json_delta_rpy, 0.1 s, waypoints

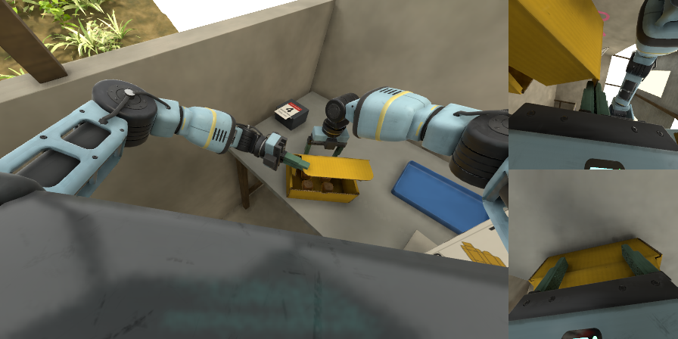R 588 -175 72, -4 -1 -100, 7 -100 0, 100. L 435 -86 189, -37 -93 -1, -1 0 100, 2. Base. Camera 132 11 589, 55 9 -83, 16 -99 0

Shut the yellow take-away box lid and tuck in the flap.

{"right": {"position": {"x": -0.2, "y": 0.8, "z": -0.2}, "rotation": {"roll": 0.0, "pitch": 0.1, "yaw": 0.1}}, "left": {"position": {"x": 5.9, "y": 1.0, "z": -22.0}, "rotation": {"roll": 2.8, "pitch": -35.8, "yaw": -1.1}, "grip": 0.00}, "base": {"forward": -0.2, "left": 0.7, "turn_left": 0.0}}
